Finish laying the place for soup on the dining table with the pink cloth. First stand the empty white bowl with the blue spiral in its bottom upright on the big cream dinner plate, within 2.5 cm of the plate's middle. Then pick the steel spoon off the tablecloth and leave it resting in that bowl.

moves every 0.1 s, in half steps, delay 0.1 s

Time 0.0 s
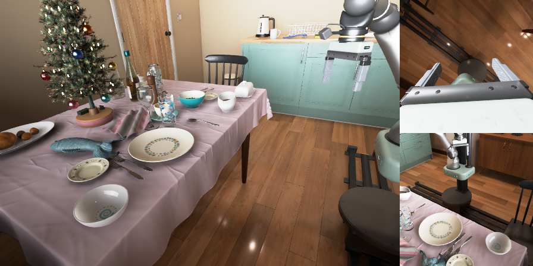C529 R609560416496600495477505597110e676517481

hold
B500502500
B500508500
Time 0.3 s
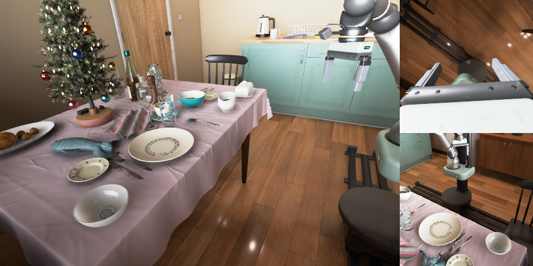C529 R609560416496600494477505597110e676517481

B500517500
B500525500
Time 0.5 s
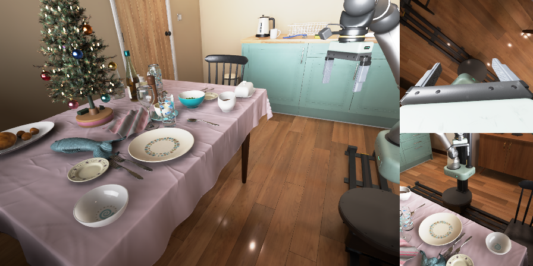C529 R608560415496600494477505597110e675517480

B500532500
B500539500
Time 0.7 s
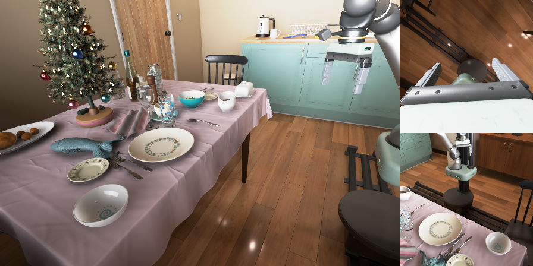C529 R604560409496600494477505597110e672517475

B500546500
B500552501
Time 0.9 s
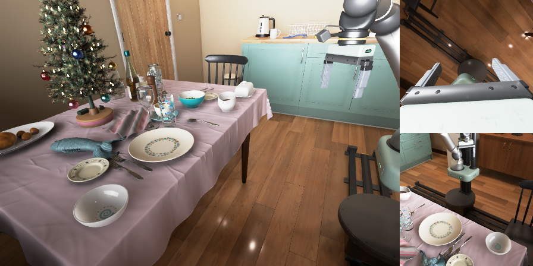C529 R600560401496600494477505597110e668517468

B500557501
B500561500
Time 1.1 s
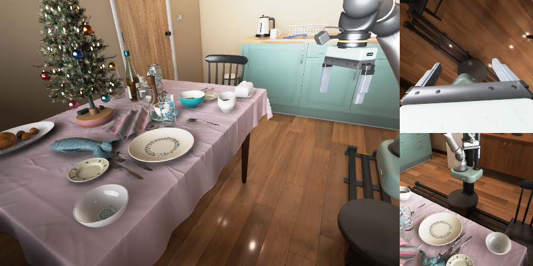C529 R593560391496600494477505597110e662517458

B500564500
B500566500
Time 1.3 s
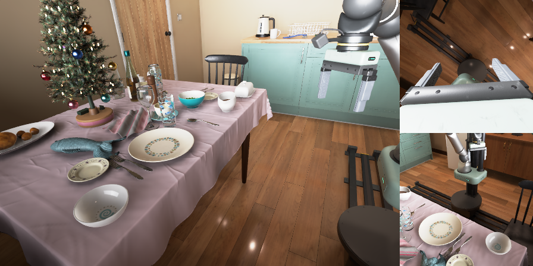C529 R586560379496600494477505597110e655517446

B500568501
B500569501
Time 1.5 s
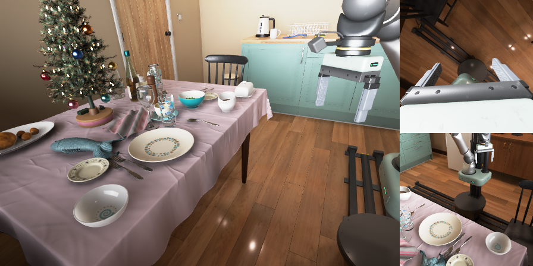C529 R578560366496600495477505597110e647517433

B500568500
B500566500
